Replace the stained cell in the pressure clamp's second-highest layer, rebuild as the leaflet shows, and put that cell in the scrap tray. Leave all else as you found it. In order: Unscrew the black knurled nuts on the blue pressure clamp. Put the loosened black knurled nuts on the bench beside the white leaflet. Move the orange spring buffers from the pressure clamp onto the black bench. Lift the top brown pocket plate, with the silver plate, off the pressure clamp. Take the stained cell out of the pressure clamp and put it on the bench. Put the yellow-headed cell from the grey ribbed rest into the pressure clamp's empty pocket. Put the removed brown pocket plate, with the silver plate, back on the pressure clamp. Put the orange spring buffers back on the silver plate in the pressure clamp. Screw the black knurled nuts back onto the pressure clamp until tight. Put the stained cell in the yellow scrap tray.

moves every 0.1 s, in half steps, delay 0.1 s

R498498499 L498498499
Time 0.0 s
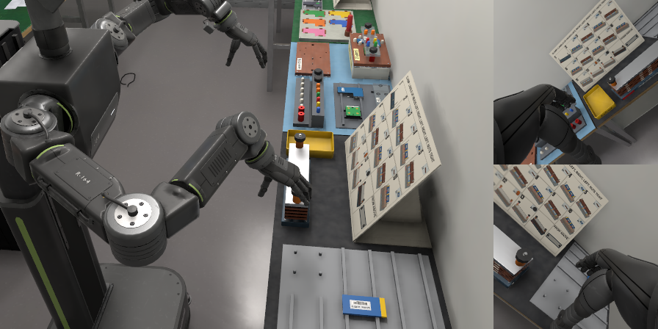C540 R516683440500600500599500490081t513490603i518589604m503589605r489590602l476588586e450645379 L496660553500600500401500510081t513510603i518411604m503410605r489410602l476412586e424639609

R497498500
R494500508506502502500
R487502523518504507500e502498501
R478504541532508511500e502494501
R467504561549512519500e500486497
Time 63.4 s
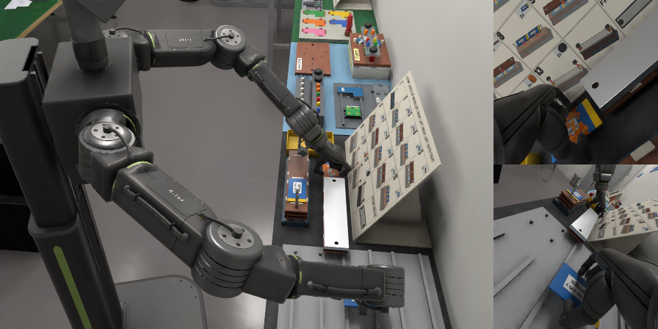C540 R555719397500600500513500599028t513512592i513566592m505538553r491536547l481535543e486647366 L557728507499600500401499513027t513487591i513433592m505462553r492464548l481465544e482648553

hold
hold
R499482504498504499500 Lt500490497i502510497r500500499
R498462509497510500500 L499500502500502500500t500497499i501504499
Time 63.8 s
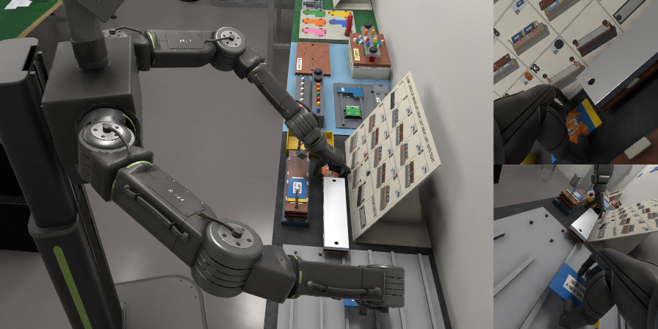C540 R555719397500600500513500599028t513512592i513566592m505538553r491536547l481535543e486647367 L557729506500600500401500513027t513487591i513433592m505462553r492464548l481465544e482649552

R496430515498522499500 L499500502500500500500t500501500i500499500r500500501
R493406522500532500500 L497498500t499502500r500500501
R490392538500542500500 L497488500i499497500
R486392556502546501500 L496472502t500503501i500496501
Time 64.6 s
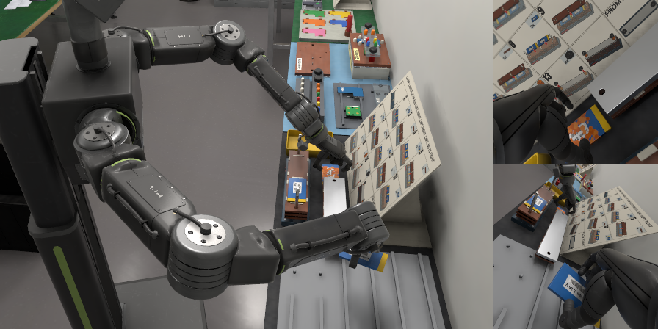C540 R552695410499600498548502587028t513512592i513566592m505538553r491536547l481535543e478636358 L557720507500600500401500513035t513493594i513428594m505463556r492466550l481466545e482645554

R470478637501550498500 L504410588m500501504r500501503l501501503
R469488644501550498500 L506438617m500501504r500500502
R468492649501550498500 L508462634r500500502e461482561
R468494649503550500500 L508476637500498500500l500500501e461490556
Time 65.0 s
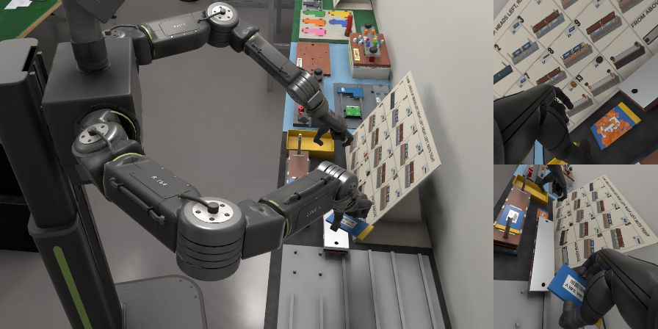C540 R548692430499600498570502571028t513512592i513566592m505538553r491536547l481535543e482629361 L558707520500600500401500513035t513493594i513428595m505464562r492467553l482467548e478636563

R468496649503550500500 L507482616r500500502l500500501e469496542
R467498647503550500500 L504488588l500500501e476500530
R468498649501550498500 L502492552e489500514
R469498647501552498500
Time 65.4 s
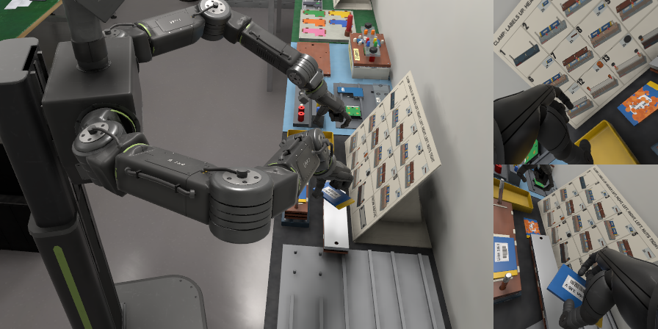C540 R543692453498600499586502551027t513512592i513566592m505538553r491536547l481535543e492626373 L559704537500600500401500512035t513493594i513428595m505464562r492467555l482467550e472634571

R469496647501552498500
R468496646501550498500e557500659
R467496647501550498500e543486673
R467498647501550498500e525468689
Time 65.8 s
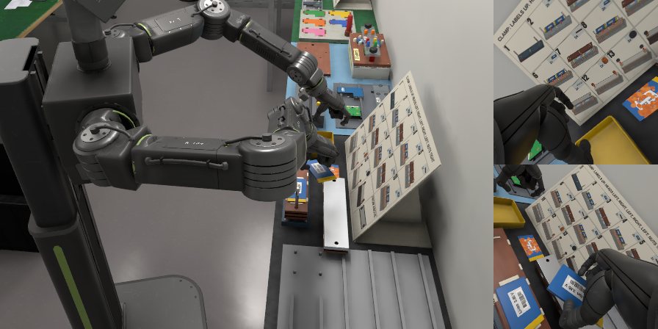C540 R539692476498600499597502526027t513512592i513566592m505538553r491536547l481535543e503625395 L559704539500600500401500512035t513493594i513428595m505464562r492467555l482467550e472634571

R467502647501550498500t501512496i502489496e506464697
R469510641501548498500t502507498i501495499e488470698
R499498494500498500500t501494502i499507504m500499507r501498506l501498505e501504496
hold
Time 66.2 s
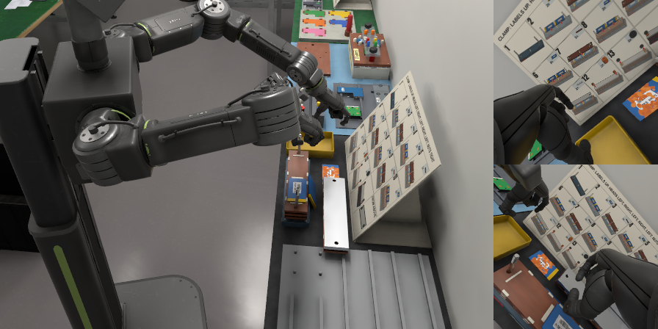C540 R535693499498600500600502500005t514527588i516552587m505538553r491536547l481535543e506621424 L559704539500600500401500512035t513493594i513428595m505464562r492467555l482467550e472634571

Rt499491502
Rm500500504l500500502
Rm500499503r500500502
Rt501500502i501498501m500497500r500497500l501498501
